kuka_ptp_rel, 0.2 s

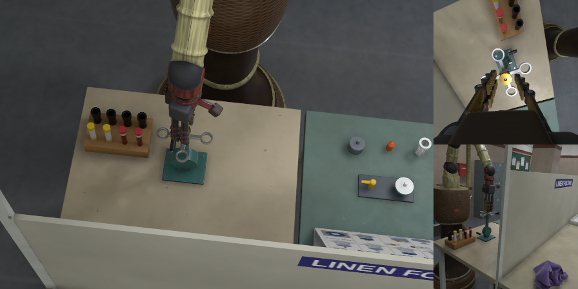R joints -15 17 36 90 -1 36 100, 568 140 247, 0 -1 -100, -100 -8 0, 44. Torso joints 411. Camera 1308 532 1908, -40 -16 -90, -45 89 4

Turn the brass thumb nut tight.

PTP_REL {A1 0.08, A2 0.07, A3 -0.05, A4 -0.07, A5 -0.04, A6 -0.01, A7 -11.47}
